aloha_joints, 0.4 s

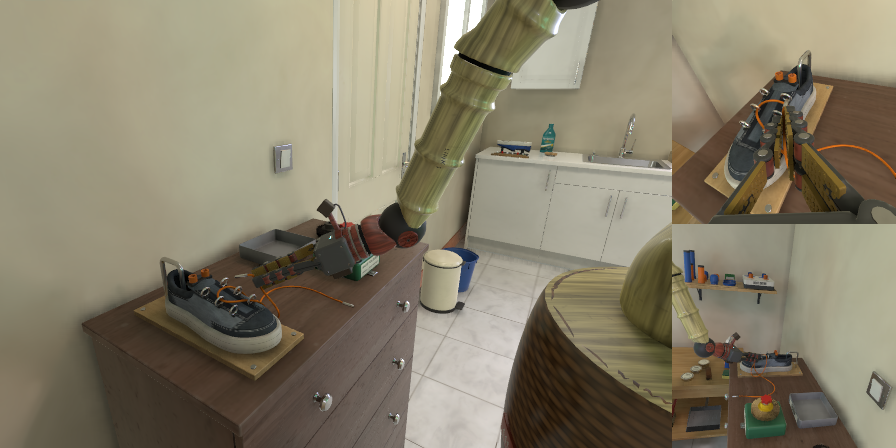R joints 35 -9 96 69 125 50 25, 606 -190 111, 90 14 -41, 12 -99 -6, 3. Torso joints 418. Base. Camera 354 389 440, 18 -92 -33, -98 -20 1
[0.614, -0.151, 1.682, 1.198, 2.180, 0.880, 0.429, 0.02, 0.418, 0.000, 0.000, 0.000]

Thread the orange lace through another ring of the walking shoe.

[0.646, -0.067, 1.637, 1.145, 2.044, 0.910, 0.468, 0.00, 0.418, 0.000, 0.000, 0.000]
